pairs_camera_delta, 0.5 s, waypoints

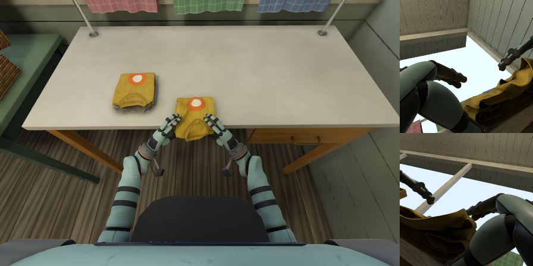R 31 -20 579, -70 -50 51, -15 -60 -79, 81, tips 12 -10 103, 18 87 105, 4 90 105. L -80 -20 580, 70 -50 50, -15 59 79, 81, tips 13 11 103, 18 -88 105, 3 -89 105. Base. Head 0 54. Camera 1349, 0 -47 -88

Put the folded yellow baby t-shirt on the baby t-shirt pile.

R: position x=-9 y=-7 z=+3 rotation rx=+0.0 ry=+0.1 rz=-0.1 grip=-1 thumb thumb_x=+0 thumb_y=+0 thumb_z=+1 index index_x=+0 index_y=+2 index_z=-1 middle middle_x=+0 middle_y=+0 middle_z=+0 | L: position x=+9 y=-6 z=+2 rotation rx=+0.0 ry=-0.1 rz=+0.0 grip=-1 thumb thumb_x=+0 thumb_y=+0 thumb_z=+0 index index_x=+0 index_y=+0 index_z=+0 middle middle_x=+0 middle_y=+0 middle_z=+0 | base forward=+0 left=+0 turn_left=+0.0 | head pan=+0.1 tilt=-0.1
